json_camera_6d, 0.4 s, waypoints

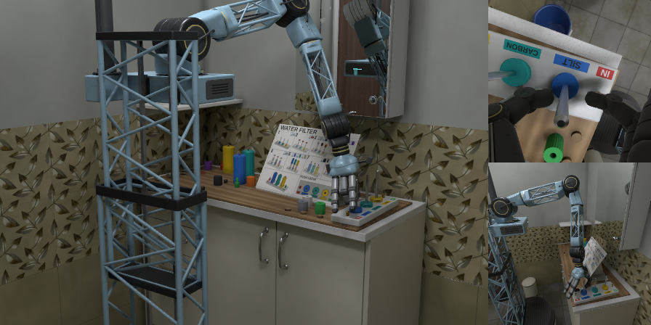R 384 141 2062, 25 97 9, -40 18 -90, 43, tips 0 -34 158, 30 123 159, 0 32 160, -30 125 157. Base. Camera 1493, 0 -98 -20
{"arm": {"position": [0.384, 0.141, 2.062], "rotation": [0.882, -0.188, -0.433, -0.402, 0.182, -0.897], "gripper": 0.043, "thumb": [0.000, -0.034, 0.158], "index": [0.030, 0.123, 0.159], "middle": [0.000, 0.032, 0.160], "ring": [-0.030, 0.125, 0.157]}, "base": [0.000, 0.000, 0.000]}

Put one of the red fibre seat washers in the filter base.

{"arm": {"position": [0.306, 0.074, 2.160], "rotation": [0.816, -0.165, -0.555, -0.529, 0.174, -0.830], "gripper": 0.043, "thumb": [0.000, -0.035, 0.158], "index": [0.030, 0.125, 0.156], "middle": [0.000, 0.032, 0.160], "ring": [-0.030, 0.124, 0.157]}, "base": [0.000, 0.000, 0.000]}
